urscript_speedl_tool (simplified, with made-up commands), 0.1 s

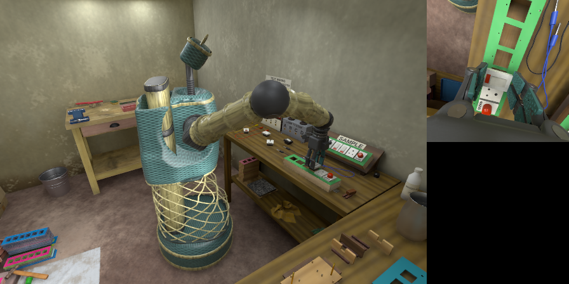R 486 620 979, -1 100 0, 87 1 49, 51. Base. Camera 1444, -2 44 90, 100 4 0

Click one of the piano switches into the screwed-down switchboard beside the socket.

speedl(in_tool([0.000, -0.001, 0.046, 0.00, 0.00, 0.00]), a=5)
rq_move(169)
set_base([0.000, 0.000, 0.00])
